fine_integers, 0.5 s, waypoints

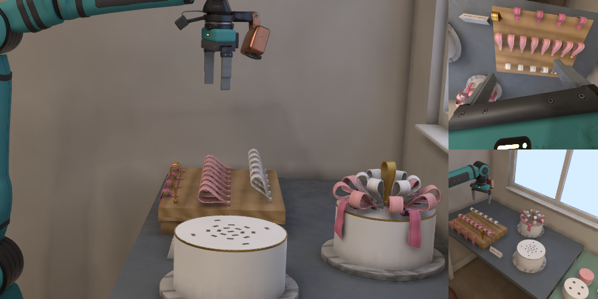R 570 -246 331, 0 0 -100, 0 100 0, 110. Base. Camera 30 -1872 521, 32 93 -20, 95 -32 3
56984,-24590,33055,7,31416,43,11000,0,0,0

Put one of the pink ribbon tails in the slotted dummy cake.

57303,-24399,32932,1,31443,19,11000,-1000,-720,12
